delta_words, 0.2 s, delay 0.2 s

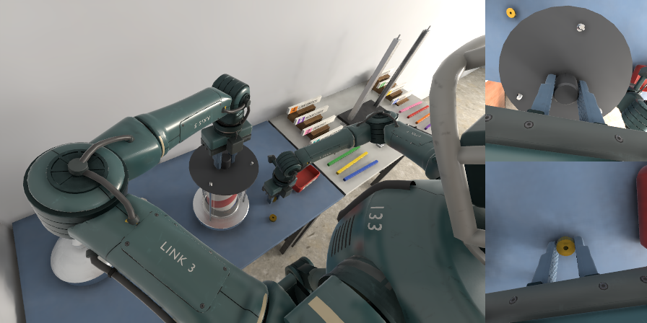R 199 750 449, 0 100 1, 83 0 56, 25. L 7 486 396, 0 100 1, 82 0 57, 31. Base. Camera 766, 9 77 63, 99 -11 0

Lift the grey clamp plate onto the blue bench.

R right 0 tipaway 0 open 15 L left 1 up 13 close 10 B500500500
